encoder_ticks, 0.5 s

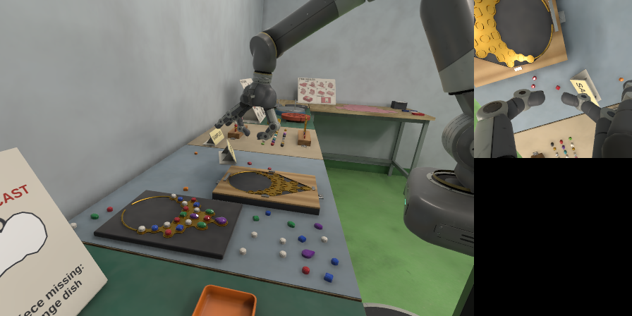R joints -6 21 -7 99 -14 64 -21, 618 4 921, 9 0 -100, 100 2 9, 27, tips 0 -26 158, 30 125 157, 0 25 160, -30 125 157. Torso joints 624. Base. Camera 217 746 1134, 50 -80 -33, -84 -54 5
1976,2283,1964,3178,1887,2780,1810,27,0,-26,158,30,125,157,0,25,160,-30,125,157,624,0,0,2048

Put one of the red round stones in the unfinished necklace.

1857,2280,1839,3192,1873,2811,2430,27,0,-26,158,30,125,157,0,25,160,-30,125,157,624,0,0,2048
